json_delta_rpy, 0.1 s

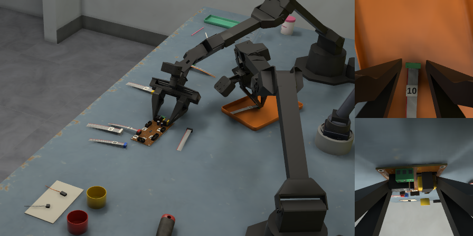R 475 91 18, 14 75 -64, -98 19 1, 46. L 236 -105 23, -28 -25 -93, -69 73 1, 27. Camera 107 1370 857, 21 -82 -53, -95 -29 8

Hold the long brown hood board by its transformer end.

{"right": {"grip": 0.54}, "left": {"position": {"x": -0.7, "y": 4.9, "z": -4.8}, "rotation": {"roll": 0.6, "pitch": -0.4, "yaw": -1.7}, "grip": 0.40}}
